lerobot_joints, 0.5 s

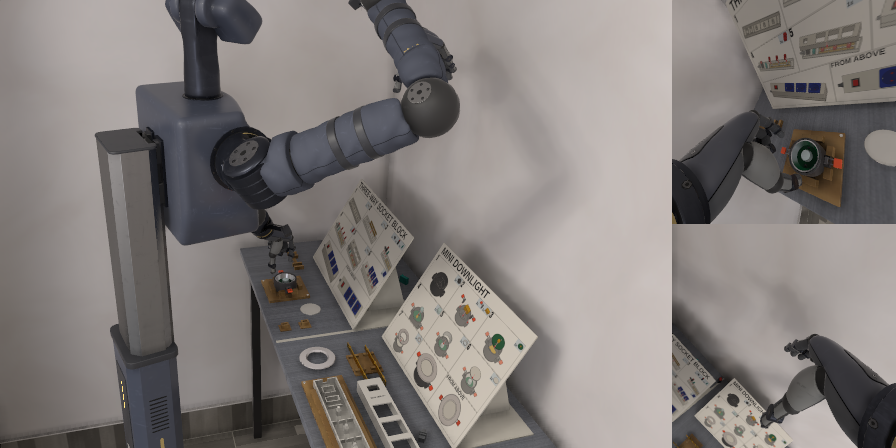R joints 126 43 -76 109 -94 97 -118, 475 -145 695, 15 1 -99, 99 6 15, 96, tips 15 -12 123, 21 106 124, 4 106 125, -13 107 122, -28 104 102. L joints 4 53 -58 121 -11 -78 96, 353 256 87, 3 2 -100, -90 -44 -3, 43, tips 15 -7 125, 15 -86 126, 6 -43 74, -10 -40 66, -22 -39 60. Torso joints 858. Base. Camera -387 -1243 1006, 47 77 -43, 86 -51 4
{"right_j1.pos": 125.6, "right_j2.pos": 43.1, "right_j3.pos": -75.6, "right_j4.pos": 109.0, "right_j5.pos": -93.6, "right_j6.pos": 97.1, "right_j7.pos": -117.8, "right_grip.pos": 100, "right_thumb_x.pos": 15.0, "right_thumb_y.pos": -12.1, "right_thumb_z.pos": 123.1, "right_index_x.pos": 21.1, "right_index_y.pos": 105.7, "right_index_z.pos": 124.2, "right_middle_x.pos": 3.9, "right_middle_y.pos": 106.3, "right_middle_z.pos": 125.3, "right_ring_x.pos": -12.5, "right_ring_y.pos": 106.7, "right_ring_z.pos": 121.6, "right_little_x.pos": -28.2, "right_little_y.pos": 104.4, "right_little_z.pos": 102.2, "left_j1.pos": 3.7, "left_j2.pos": 52.6, "left_j3.pos": -57.9, "left_j4.pos": 121.4, "left_j5.pos": -10.6, "left_j6.pos": -78.1, "left_j7.pos": 96.2, "left_grip.pos": 45, "left_thumb_x.pos": 14.7, "left_thumb_y.pos": -7.1, "left_thumb_z.pos": 124.6, "left_index_x.pos": 14.9, "left_index_y.pos": -86.2, "left_index_z.pos": 125.8, "left_middle_x.pos": 6.3, "left_middle_y.pos": -43.4, "left_middle_z.pos": 74.0, "left_ring_x.pos": -10.1, "left_ring_y.pos": -40.1, "left_ring_z.pos": 65.7, "left_little_x.pos": -21.5, "left_little_y.pos": -38.9, "left_little_z.pos": 59.6, "t1.pos": 858.3, "forward.pos": 0.0, "left.pos": 0.0, "turn_left.pos": 0.0}

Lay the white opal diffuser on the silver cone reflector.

{"right_j1.pos": 125.6, "right_j2.pos": 43.1, "right_j3.pos": -75.6, "right_j4.pos": 109.0, "right_j5.pos": -93.6, "right_j6.pos": 97.1, "right_j7.pos": -117.8, "right_grip.pos": 100, "right_thumb_x.pos": 14.9, "right_thumb_y.pos": -12.0, "right_thumb_z.pos": 123.1, "right_index_x.pos": 21.1, "right_index_y.pos": 105.6, "right_index_z.pos": 124.3, "right_middle_x.pos": 3.9, "right_middle_y.pos": 106.3, "right_middle_z.pos": 125.3, "right_ring_x.pos": -12.6, "right_ring_y.pos": 106.7, "right_ring_z.pos": 121.6, "right_little_x.pos": -28.2, "right_little_y.pos": 104.3, "right_little_z.pos": 102.2, "left_j1.pos": 3.7, "left_j2.pos": 52.6, "left_j3.pos": -57.9, "left_j4.pos": 121.4, "left_j5.pos": -10.6, "left_j6.pos": -78.1, "left_j7.pos": 96.2, "left_grip.pos": 70, "left_thumb_x.pos": 14.7, "left_thumb_y.pos": 11.4, "left_thumb_z.pos": 123.2, "left_index_x.pos": 14.8, "left_index_y.pos": -104.8, "left_index_z.pos": 123.5, "left_middle_x.pos": 6.3, "left_middle_y.pos": -43.5, "left_middle_z.pos": 74.1, "left_ring_x.pos": -10.2, "left_ring_y.pos": -40.1, "left_ring_z.pos": 65.7, "left_little_x.pos": -21.6, "left_little_y.pos": -39.1, "left_little_z.pos": 59.2, "t1.pos": 858.3, "forward.pos": 0.0, "left.pos": 0.0, "turn_left.pos": 0.0}
